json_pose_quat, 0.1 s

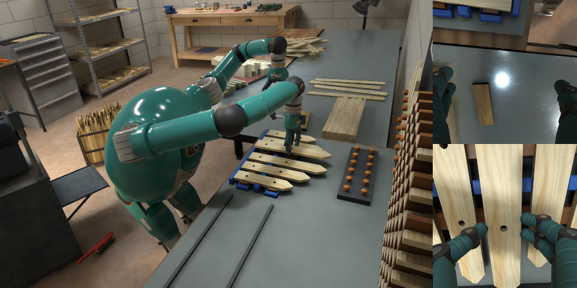R 481 161 72, 0 1 -100, -4 100 1, 41, tips 0 -31 145, 12 27 146, -12 27 146. L 336 407 145, 0 0 -100, -100 -8 0, 126, tips 0 75 145, 12 -74 147, -12 -74 147. Base. Camera 786 -820 691, -47 73 -50, 86 50 -9
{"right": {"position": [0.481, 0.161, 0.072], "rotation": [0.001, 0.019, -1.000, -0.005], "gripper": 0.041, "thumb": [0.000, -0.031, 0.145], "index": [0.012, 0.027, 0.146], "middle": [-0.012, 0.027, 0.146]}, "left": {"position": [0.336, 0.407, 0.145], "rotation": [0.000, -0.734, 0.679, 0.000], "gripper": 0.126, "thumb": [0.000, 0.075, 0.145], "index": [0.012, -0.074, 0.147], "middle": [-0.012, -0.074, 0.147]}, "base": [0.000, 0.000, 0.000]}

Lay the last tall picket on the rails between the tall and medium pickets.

{"right": {"position": [0.480, 0.161, 0.063], "gripper": 0.027, "thumb": [0.000, -0.022, 0.143], "index": [0.012, 0.020, 0.145], "middle": [-0.012, 0.020, 0.145]}}
